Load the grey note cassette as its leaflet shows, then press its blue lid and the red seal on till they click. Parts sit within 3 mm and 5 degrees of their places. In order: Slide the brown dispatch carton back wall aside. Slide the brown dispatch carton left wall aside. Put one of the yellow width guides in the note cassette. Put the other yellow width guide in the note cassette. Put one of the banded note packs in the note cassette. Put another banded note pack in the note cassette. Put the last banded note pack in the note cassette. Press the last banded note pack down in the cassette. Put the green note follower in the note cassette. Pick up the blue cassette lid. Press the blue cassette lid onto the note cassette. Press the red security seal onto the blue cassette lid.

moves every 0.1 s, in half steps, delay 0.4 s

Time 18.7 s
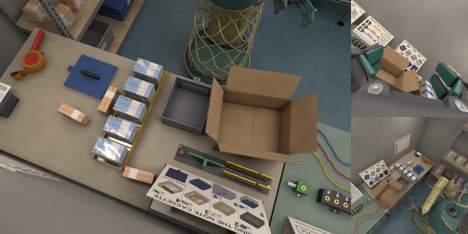C571 R600690409478507403410461518112e521610484

hold
R499502496503502498500
R498508487507506493500
R498516475511510488500
R497524463515514483500
R497526456520516480500
R496530455522518478500
R493530454522518478500
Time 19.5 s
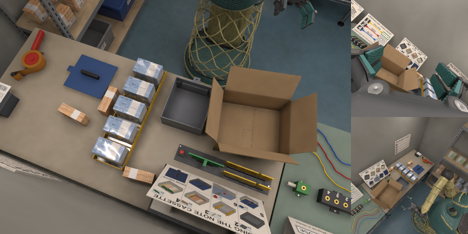C571 R600691407475511404409463519112e520611483

R495530453522518478500
R496528455521518477500
R496530455522518476500
R496530455522518476500
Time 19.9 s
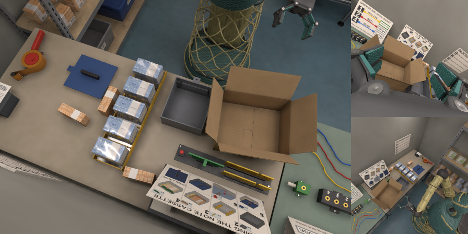C571 R599697398466529410407474526112e518618474

R496528455522518478500
R496528455522516478500
R496530455521516477500
R495530453521518477500
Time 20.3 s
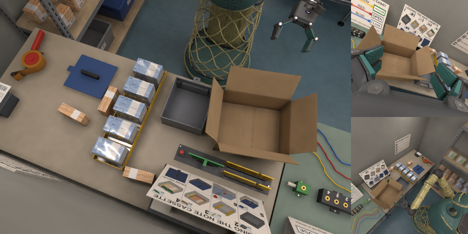C571 R598704388462550422408485536112e514627464

R495530453521518477500
R498528453522518478500
R498528453522518478500
R497528456521518477500
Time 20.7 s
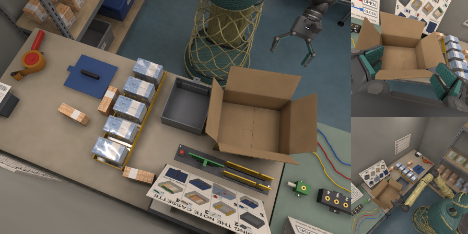C571 R597710378462568437412494547112e511637456

R496530455521518477500
R496528455521518477500
R496528455522518476500
R496528455521518477500
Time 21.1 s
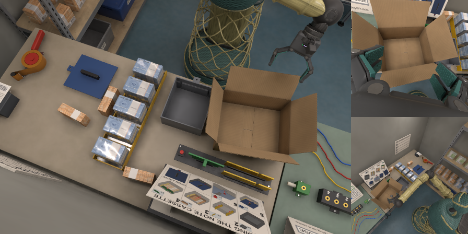C571 R596717367467583455419499558112e510649448

R496530455521518477500
R499534455521518477500
R499542455521518477500
R497560456520516480500
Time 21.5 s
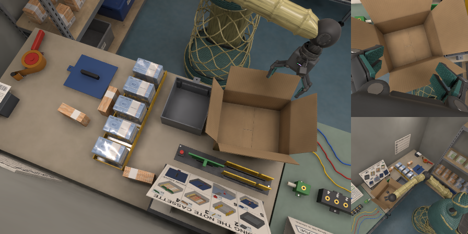C571 R596723358477594474428502569112e509661441

R496580462517514482500
R499584474511510488500
R500576486504506492500
R501558494
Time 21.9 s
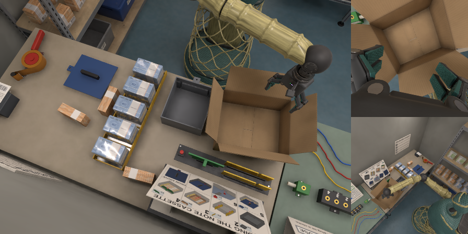C571 R595731348492599492439501579112e512674435

R499538498
R500518500500500500500
hold
hold
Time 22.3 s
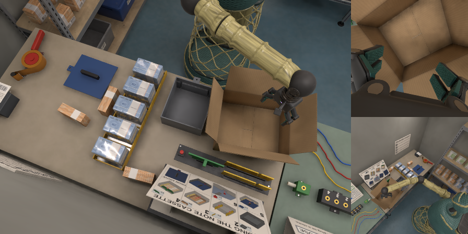C571 R595749343500600500444500583112e513688431

hold
R498500501
R500504500
R502518503
R504536507
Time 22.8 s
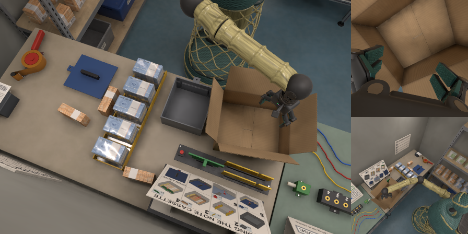C571 R595752343500600500444500583112e513691430

R506552508
R508564509
R509568511
R511566512
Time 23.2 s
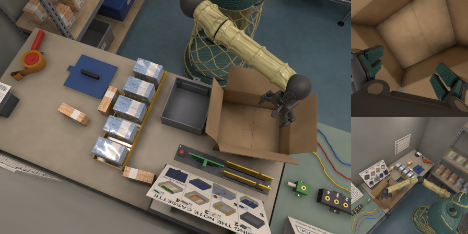C571 R595755343500600500444500583112e513692430

R512558514
R517546515
R520524516
R523508516
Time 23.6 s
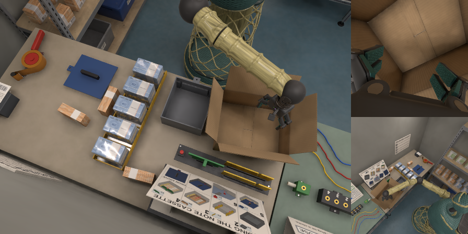C571 R597769345500600500444500583112e512698429

R520500516
R519500514
hold
hold
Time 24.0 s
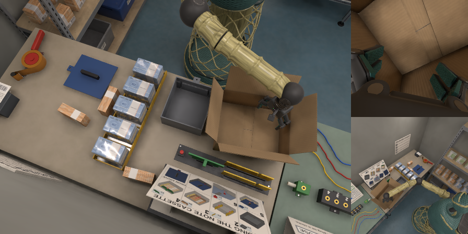C571 R601777348500600500444500583112e513703429

R500498500
hold
hold
R501500502
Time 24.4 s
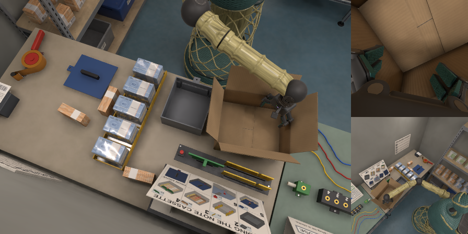C571 R604777350500600500444500583112e514702429

R506500506
R515500512
R519500514
R519500514
R518500512
R518498512
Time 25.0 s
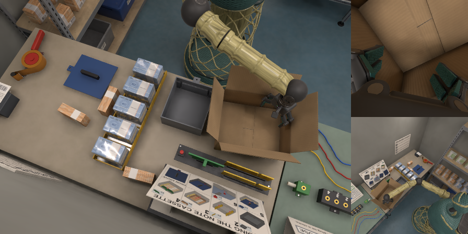C571 R604777351500600500444500583112e514702429

R516498513
R515500512
hold
hold
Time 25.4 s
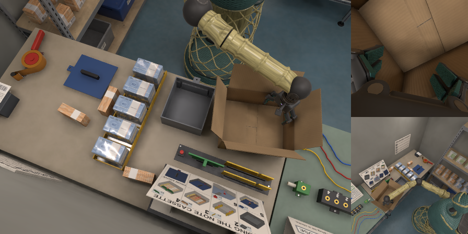C571 R608777354500600500444500583112e516702429

hold
R490494492
R479486487
R478466486
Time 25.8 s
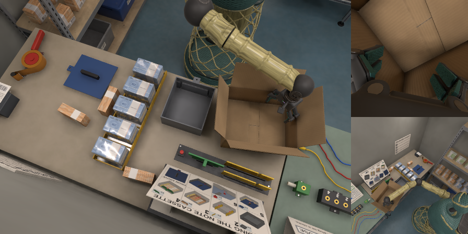C571 R611777355500600500444500583112e517701429

R484450491
R492440496
R496444498
R497458499
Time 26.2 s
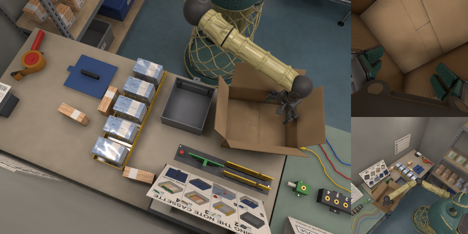C571 R608775354500600500444500583112e516701429

R500474500
R500488500
hold
R500500500
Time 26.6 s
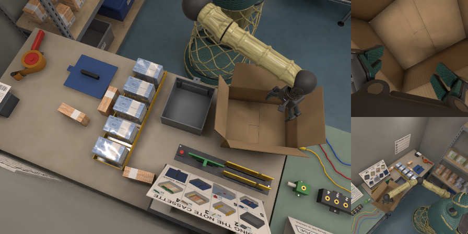C571 R606762352500600500444500583112e515694430

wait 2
R500494500e497500499
R500482500e497488499
R500468500e497470499
R501456502e500458500
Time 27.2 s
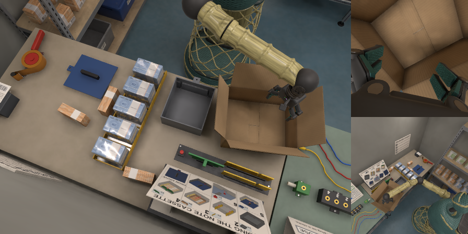C571 R606761352500600500444500583112e515693430

R501446502e498452501
R500442500e498450501
R499446498e498448501
R500454500e500454500
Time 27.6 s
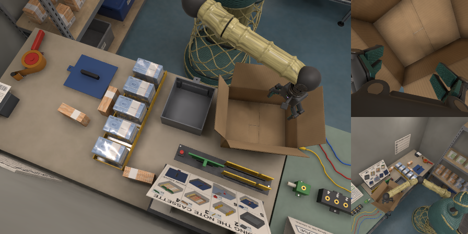C571 R606756352500600500444500583112e515690430

R501454502e500454500
R500456500e500456500
R500456500e500456500
R500456500e500456500
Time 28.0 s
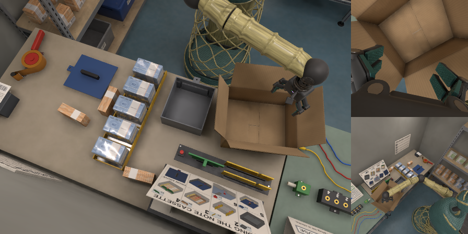C571 R606744352500600500444500583112e515679430

R500456500e500454500
R501454502e500454500
R501456502e500456500
R500466500e499462498
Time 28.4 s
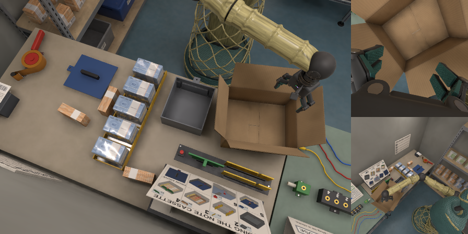C571 R606734352500600500444500583112e515670430

R500480500e500472500
hold
hold
hold
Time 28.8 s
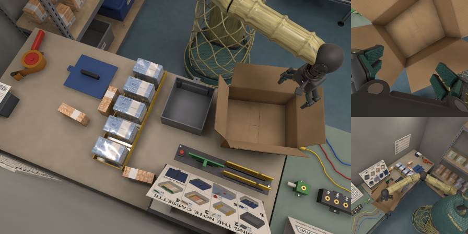C571 R606725352500600500444500583112e515660430

hold
hold
B501500500
B508500500
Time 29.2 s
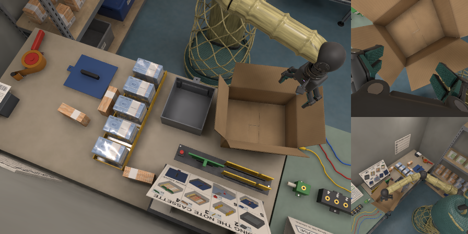C571 R606723352500600500444500583112e515656430

B519500500
B530500500
B540500500
B548500500
B552500500
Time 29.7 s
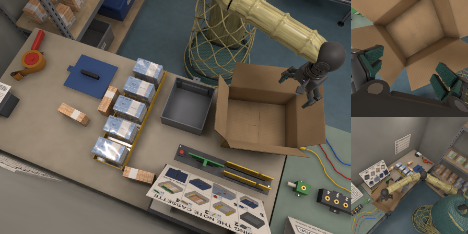C571 R606723352500600500444500583112e514656429

B554500500
B554500500
B550500500
B543500500
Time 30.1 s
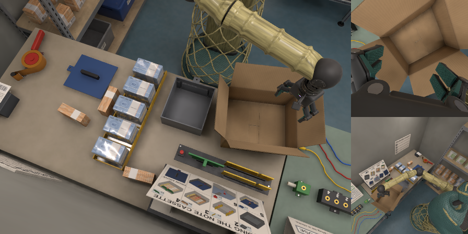C571 R600723336500600500444500583112e508656413

B534500500
B522500499
B510500499
hold
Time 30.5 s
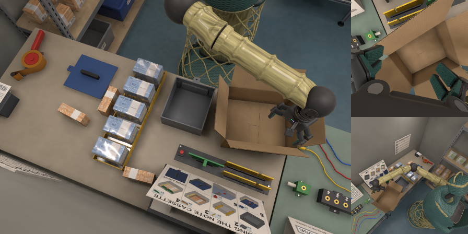C571 R591724314500600500444500583112e500656393

hold
hold
hold
hold
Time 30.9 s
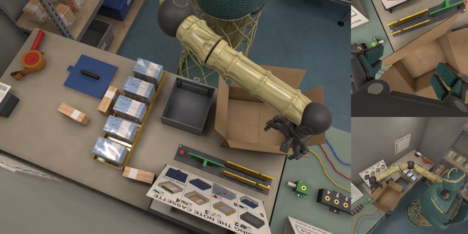C571 R587724305500600500444500583112e496656383

hold
hold
hold
hold
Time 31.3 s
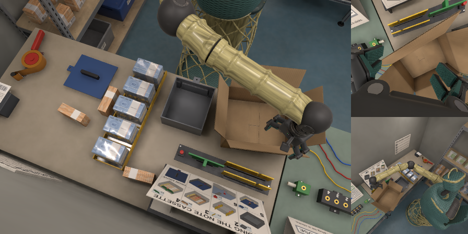C571 R587723305500600500444500583112e496656383

R499484498500498500500
R499468498497494499460
R494470494492484498460
R491484489487476499460
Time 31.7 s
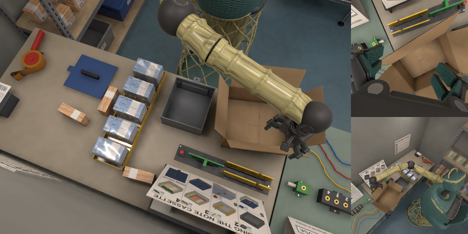C571 R587723306500600500444500583112e496656383

R488496486484470498460
R487502484484468498460
R487506484484468498472
R488506486484468498500
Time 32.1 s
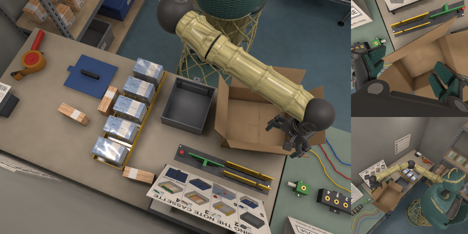C571 R587719305500600497439502579096e495654384

R488506486484468498500
R488506486484466498500
R487506484483468497500
R488506486483468497500
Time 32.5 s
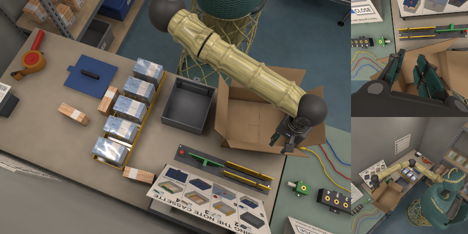C571 R584719301503599486423511562028e489653384

R487506484484468498500
R487504484484468498500
R488506486483468497500
R488506486483468497500
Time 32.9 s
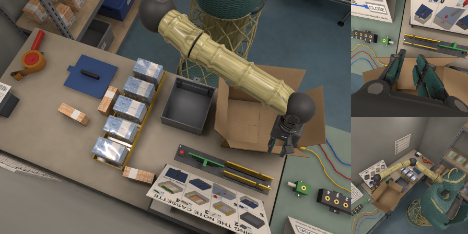C571 R582720298509597476410519540028e481655385

R488506486484468498500
R487506484483466499500
R488506486484466498500
R487506487484468498500
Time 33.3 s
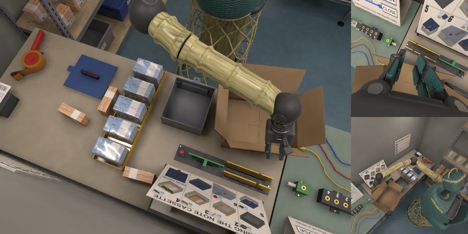C571 R579722295518593468404523514028e473658386

R488506486483468497500
R488504486483468497500
R488506486484468498500
R488506486484468498500
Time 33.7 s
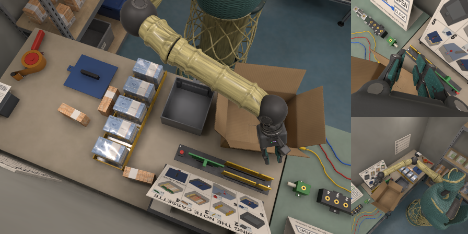C571 R576723292527589463404524487028e466662387

R487506484483468497500
R488506486483468497500
R488508486484468498500
R488512486484468498500
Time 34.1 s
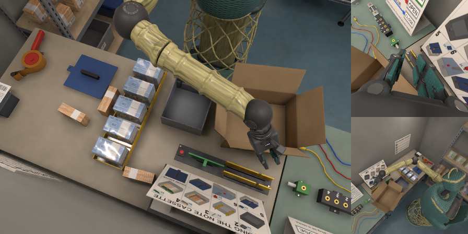C571 R574724289538584461410522462028e460668388

R490518485483468497500
R488526486483468497500
R487536487484468498500
R488546486483468499500
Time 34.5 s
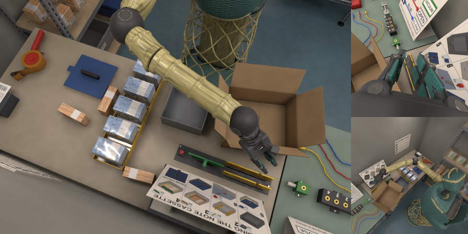C571 R571726286549578462423518439028e455677390

R490566485484468498500
R489584488484470498500
R491596489487478499500
R494596492492484498500
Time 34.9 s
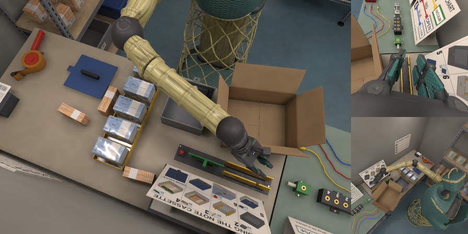C571 R568731282559573466441511420028e453688391

R498588497494490499500
R500572500
R498550501
R497530499
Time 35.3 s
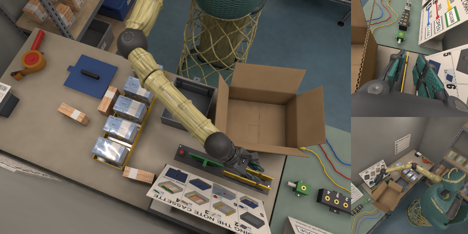C571 R566748280566569472459502409028e455705392

R500514500
hold
hold
hold
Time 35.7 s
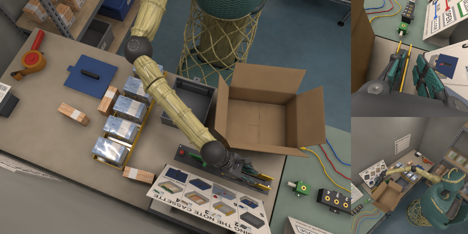C571 R566764279568568474464500407028e458715393

R503516498500498500500
R507534496
R511546495
R511544495
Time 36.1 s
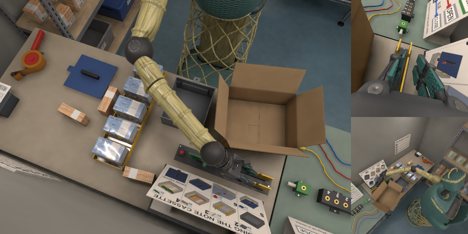C571 R566766279568568473464500407028e459716393

R511540498
R508528497
R504514499
R502504499
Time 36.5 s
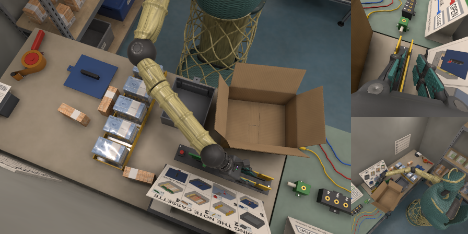C571 R567772278568568474465500406028e462719393

hold
R501498502500500500472
R501500502
hold
